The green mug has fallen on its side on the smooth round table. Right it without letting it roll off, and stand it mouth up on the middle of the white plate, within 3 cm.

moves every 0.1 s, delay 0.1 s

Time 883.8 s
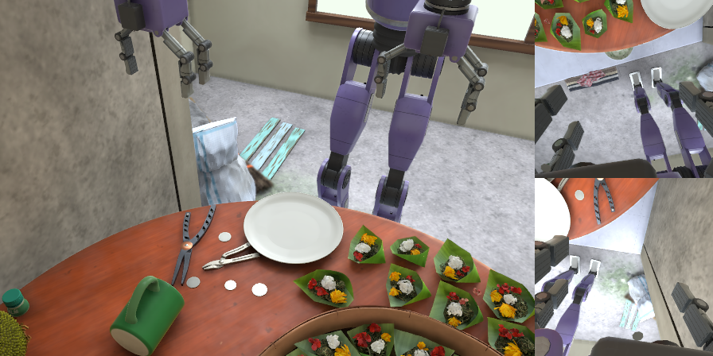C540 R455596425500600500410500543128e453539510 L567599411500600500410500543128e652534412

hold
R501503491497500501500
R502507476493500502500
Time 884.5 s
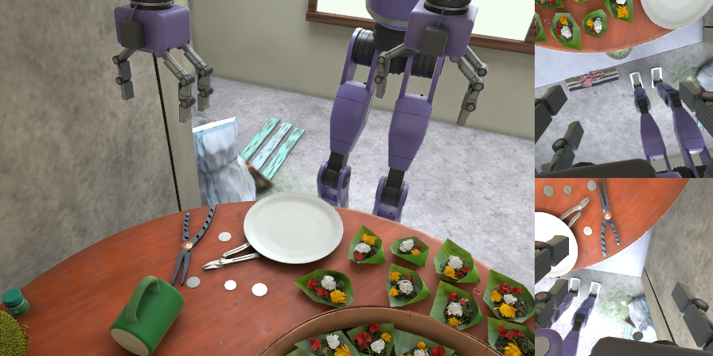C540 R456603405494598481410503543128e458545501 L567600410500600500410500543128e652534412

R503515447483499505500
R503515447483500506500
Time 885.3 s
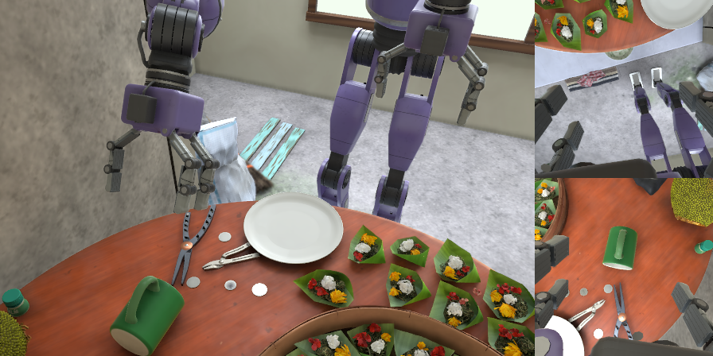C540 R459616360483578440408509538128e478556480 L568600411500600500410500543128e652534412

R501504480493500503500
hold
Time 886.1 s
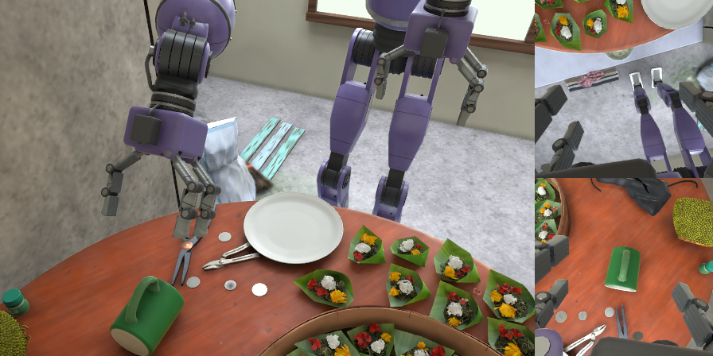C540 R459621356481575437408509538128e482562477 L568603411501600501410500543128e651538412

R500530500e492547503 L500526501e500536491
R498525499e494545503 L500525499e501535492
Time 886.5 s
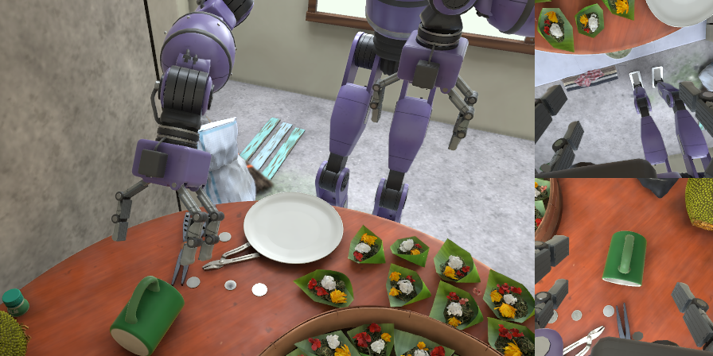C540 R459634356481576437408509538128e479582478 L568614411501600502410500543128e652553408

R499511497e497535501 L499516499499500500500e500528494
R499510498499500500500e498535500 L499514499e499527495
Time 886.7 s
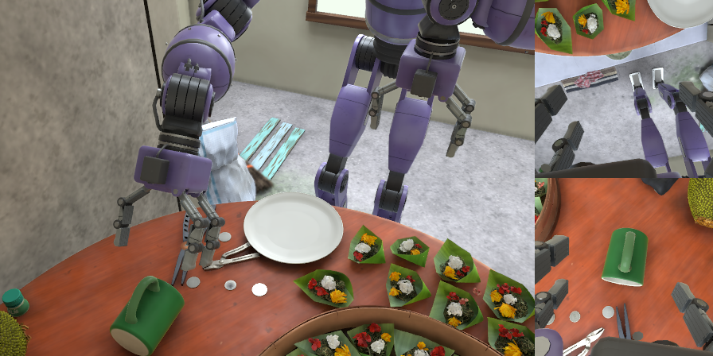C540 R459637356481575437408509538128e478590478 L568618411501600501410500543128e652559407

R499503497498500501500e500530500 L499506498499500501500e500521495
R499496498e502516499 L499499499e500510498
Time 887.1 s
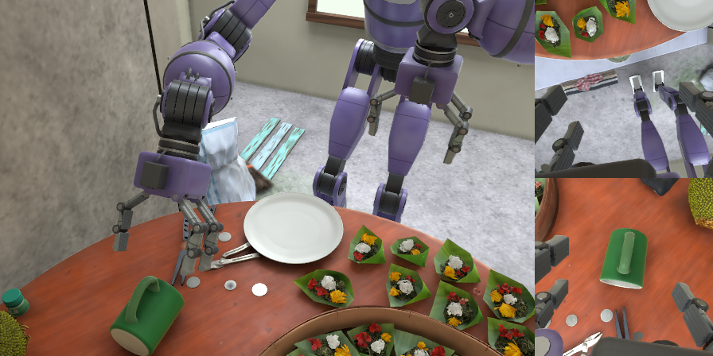C540 R459636355481574435408509537128e478597478 L567619410499600500410500543128e651565405

hold
hold
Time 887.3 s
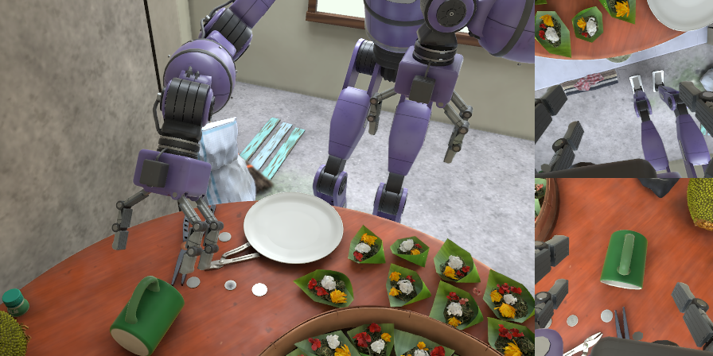C540 R459637355481574436408508537128e479597478 L567619411500600500410500543128e651565406

R498512494500500500489
R496523488500501500480
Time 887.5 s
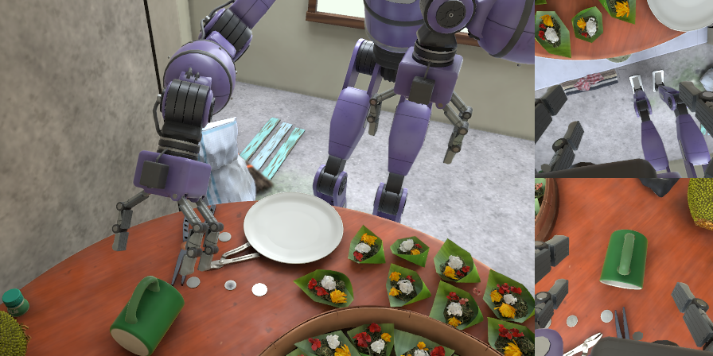C540 R458638354481574436408509537128e480597477 L567619411500600500410500543128e651565406

R495531484
R494533483
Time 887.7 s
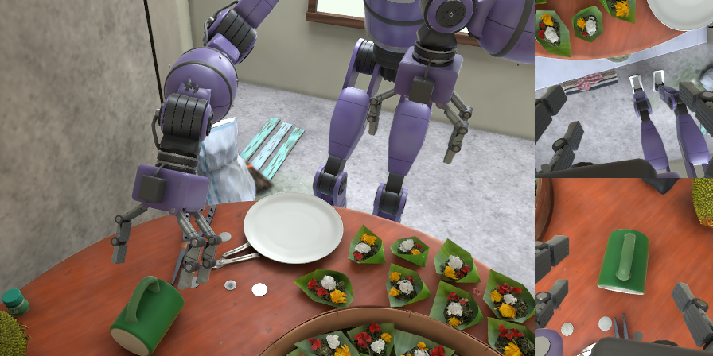C540 R457645350480574436408509538128e483596473 L567619411500600500410500543128e651565406

R494530488
R496524491499500500500
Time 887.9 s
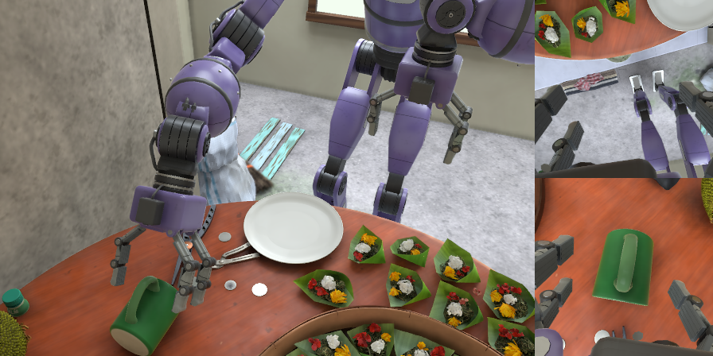C540 R456652347480574436408509538108e487594468 L567619411500600500410500543128e651565406

R497517493
R498513496
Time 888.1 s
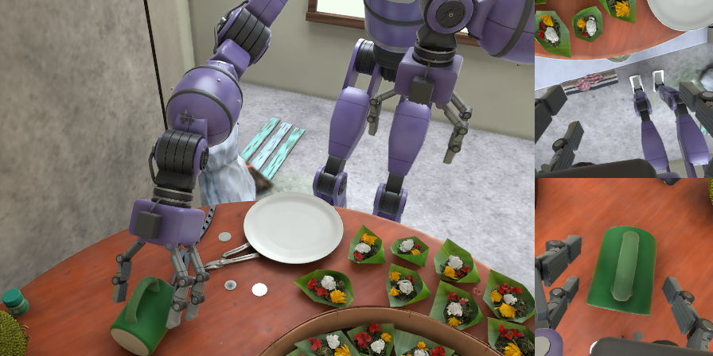C540 R455656346481574435408509538108e490592465 L567619411500600500410500543128e651565406

R499507498
hold
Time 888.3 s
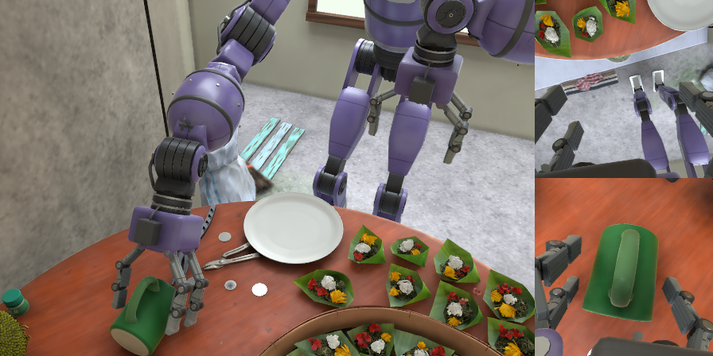C540 R455658345481574435408509538108e492591463 L567619411500600500410500543128e651565406

hold
R499500501501500500460
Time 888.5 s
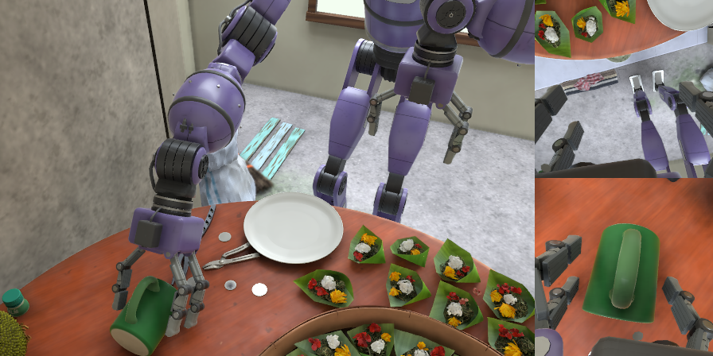C540 R455657345481574435408509538108e492591463 L567619411500600500410500543128e651565406

R499501501501500500460
R500500500500500500460
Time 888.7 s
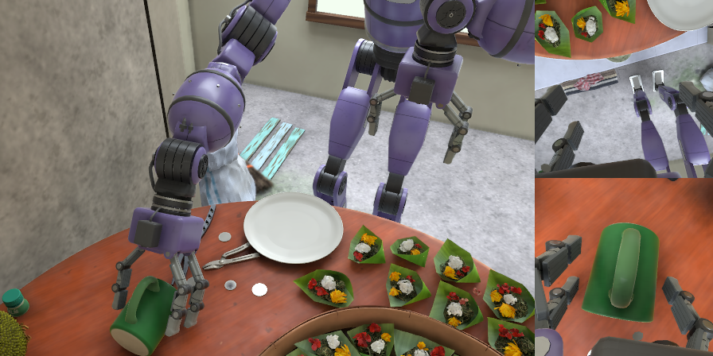C540 R455657345481574436408509538105e492590463 L567619411500600500410500543128e651565406

R500501500500500500460
R500500500500500500472
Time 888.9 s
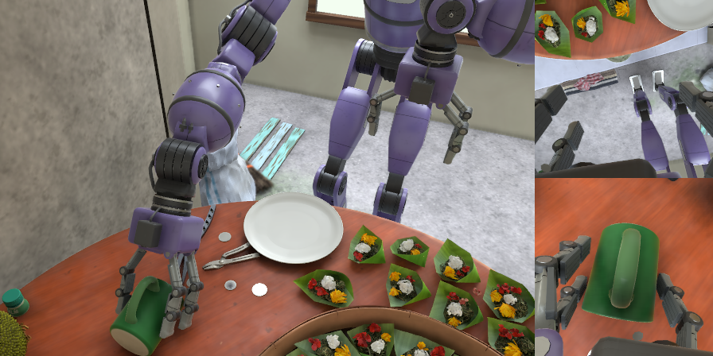C540 R455658345481574436408509538076e492591463 L567619411500600500410500543128e651565406

hold
R500498500
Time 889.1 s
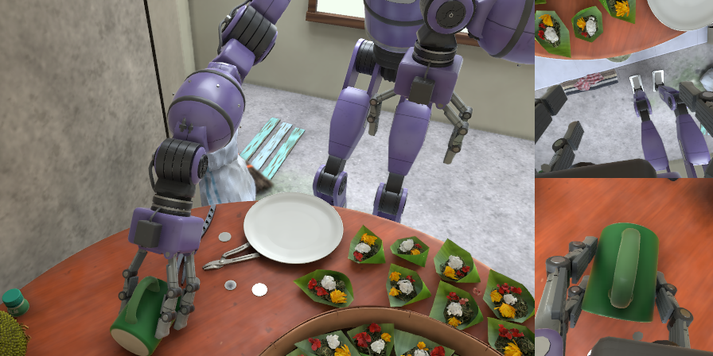C540 R455658345481574436408509538076e492591463 L567619411500600500410500543128e651565406

R500490500
R501479501
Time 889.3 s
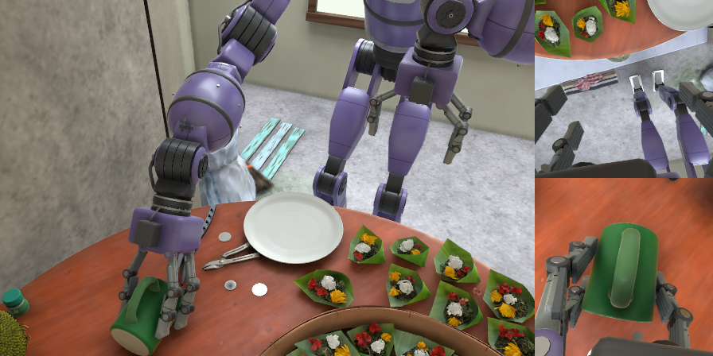C540 R455656345481574436408509538076e491591463 L567620410500600500410500543128e651565406

R503472503505500498500
R506471506509500496500
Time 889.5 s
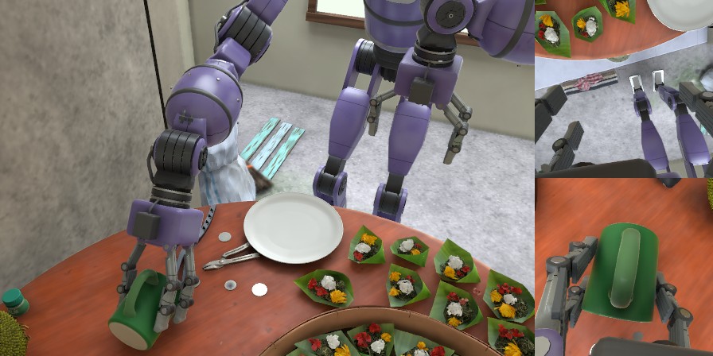C540 R455651346481576438408509538076e489591465 L567619411500600500410500543128e651565406

R507476505509500496500
R506486505508500497500
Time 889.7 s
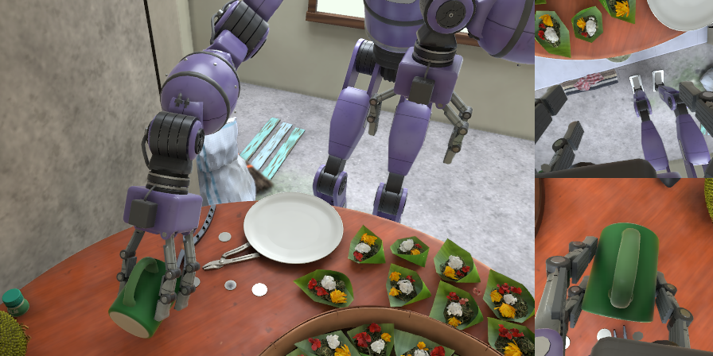C540 R457645347484581444408509539076e488587463 L567619411500600500410500543128e651565406

R503492503
R502496501501500499500
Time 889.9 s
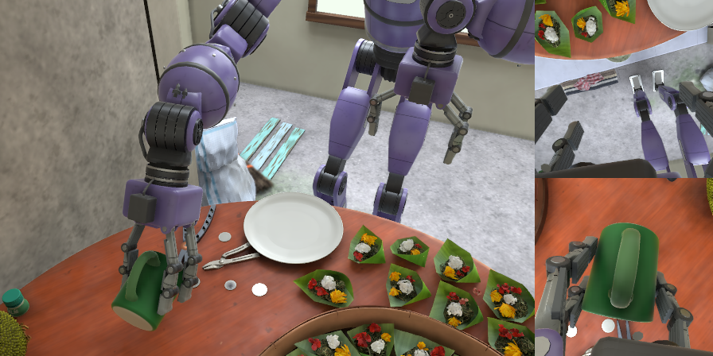C540 R458643348485583447408509539076e488586462 L567619411500600500410500543128e651565406

hold
hold
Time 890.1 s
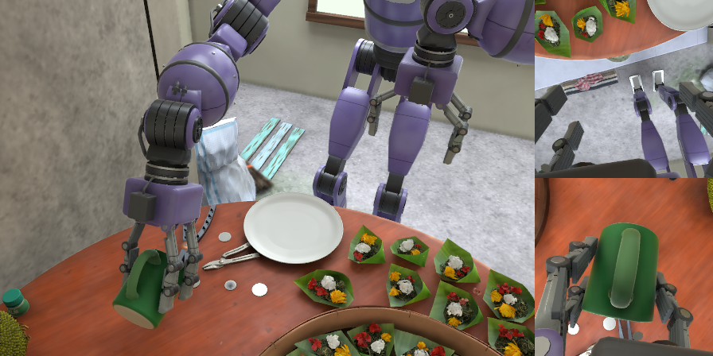C540 R458643348485584447409509540076e488586462 L567619411500600500410500543128e651565406

R506497505503502497500 L501500500
R512495511507504494500
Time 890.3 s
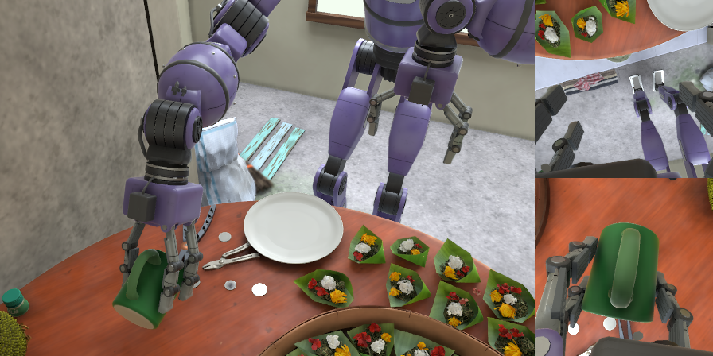C540 R459643349486585449409510541076e488585462 L567620410500600500410500543128e652565406

R517493516509505492500
R522494520511506490500
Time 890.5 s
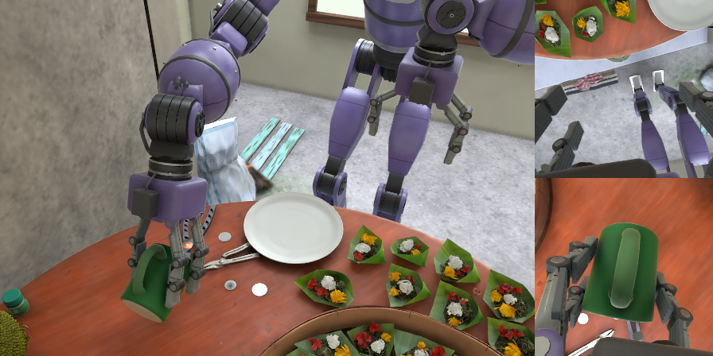C540 R463642352490589455411512545076e487585462 L568619410500600500410500543128e652565406

R525494523512507489500
R527494524513507488500
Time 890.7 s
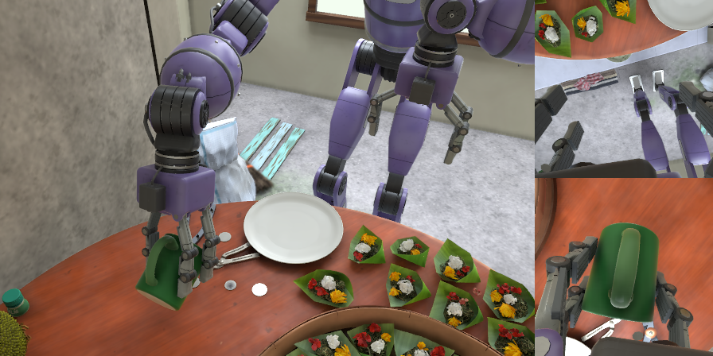C540 R468641357495593464415515551076e487585462 L568619411500600500410500543128e652565406

R527495526513507488500
R528495526513507488500
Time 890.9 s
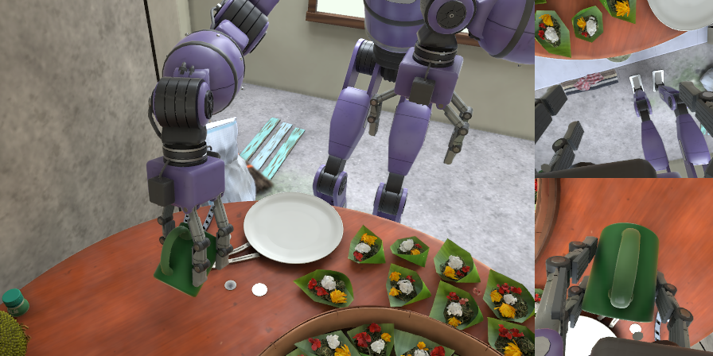C540 R474639363502596473420518557076e488585462 L568620411500600500410500543128e652565406

R528497526513506488500
R529498526513506488500e501501500
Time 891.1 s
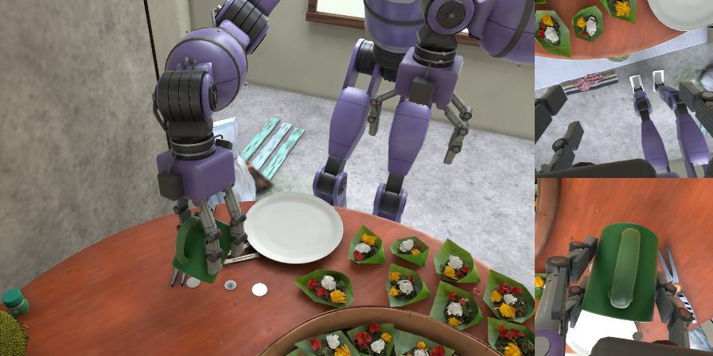C540 R480639368509598482424519562076e488586462 L568619411500600500410500543128e652565406

R529499527513507489500
R529499527513507489500
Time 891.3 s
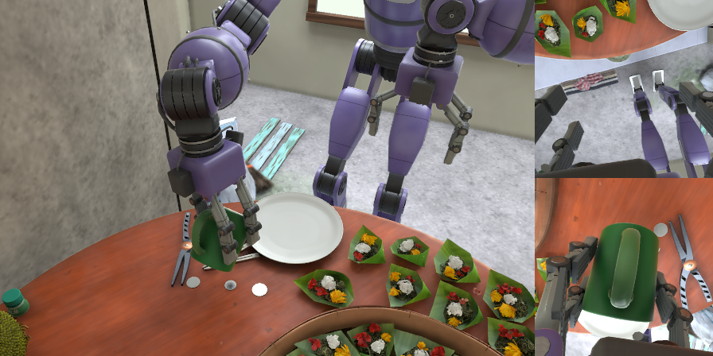C540 R486638374517598490429519568076e488587463 L568619411500600500410500543128e652565406

R529501526513507488500
R528501524513507488500
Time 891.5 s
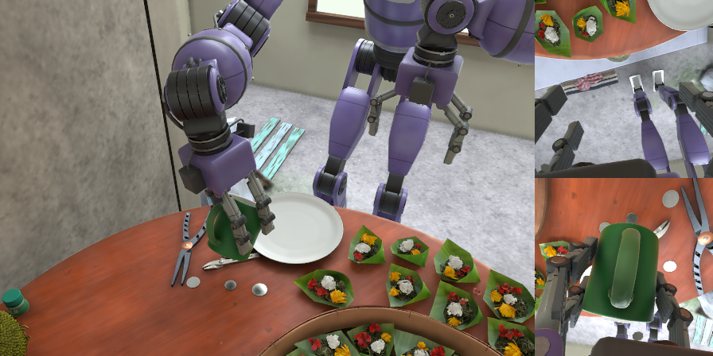C540 R492639379525597498434518573076e489589463 L568619411500600500410500543128e652565406

R526502524513507488500
R525503524513507488500
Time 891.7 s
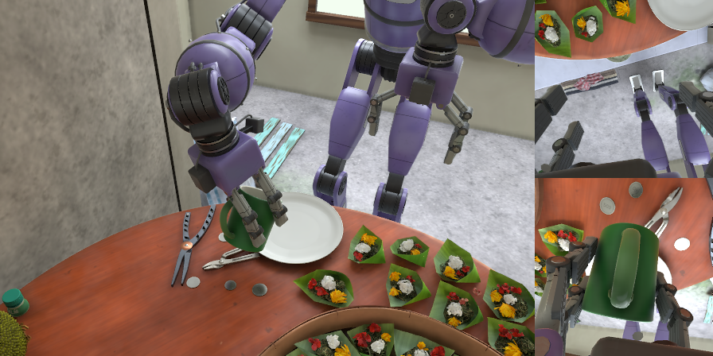C540 R498639384533594506440516578076e491591464 L568620411500600500410500543128e652565406

R524505522513507488500
R523506520513506488500e501503502
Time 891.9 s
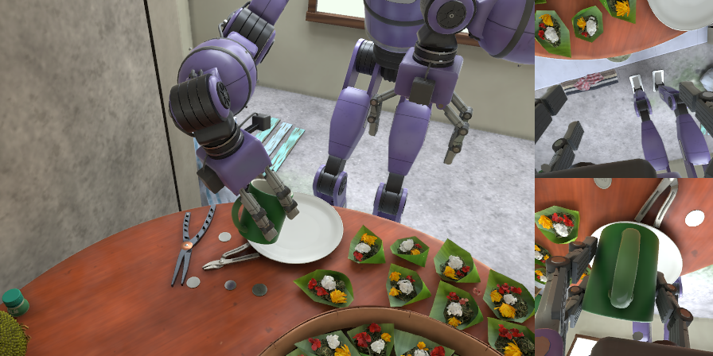C540 R503640389542590512446514583076e492593464 L568619411500600500410500543128e652565406

R522507519513506488500e497501502
R518507517513507489500e498501502
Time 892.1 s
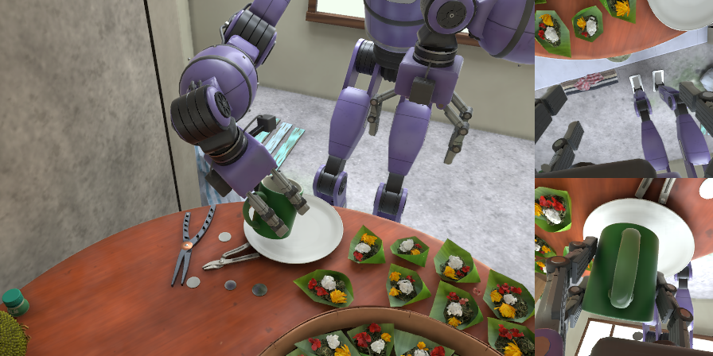C540 R508642393551584519451510586076e492593465 L568620411500600500410500543128e652565406

R515508515512507489500
R513508512511507490500e501499499
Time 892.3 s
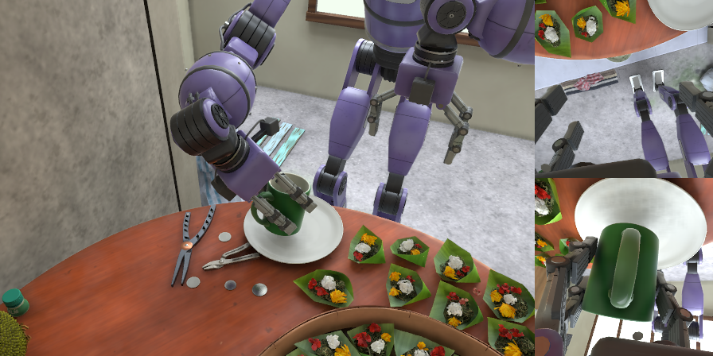C540 R512644397559577524456506590076e492594465 L568619411500600500410500543128e652565406

R510508508509505492500e502496497
R505506505506503494500
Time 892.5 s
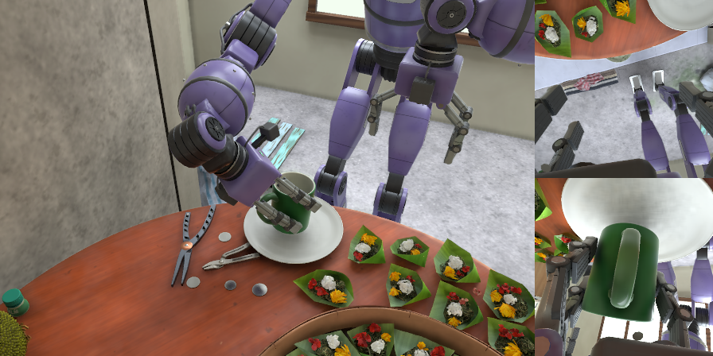C540 R514646399565572526460502592076e492593464 L568619411500600500410500543128e652565406

R503503503503502497500
hold
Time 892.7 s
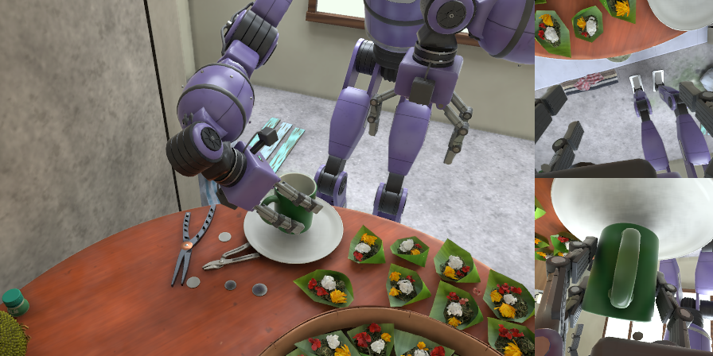C540 R515647399567569527462500592076e493593464 L568620411500600500410500543128e652565406

R500499500500500500500
hold
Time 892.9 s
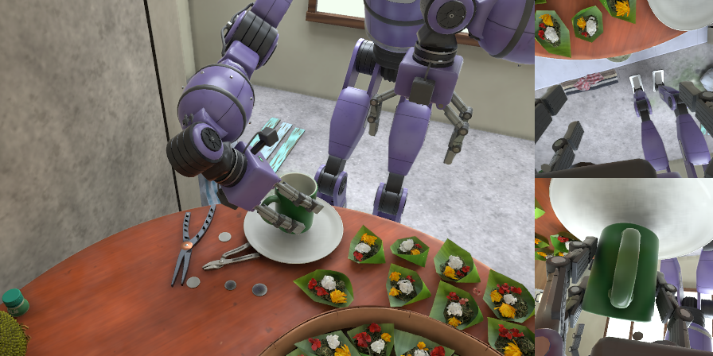C540 R515647399567569527462500593076e493593464 L568619411500600500410500543128e652565406

hold
R500507500501500500500
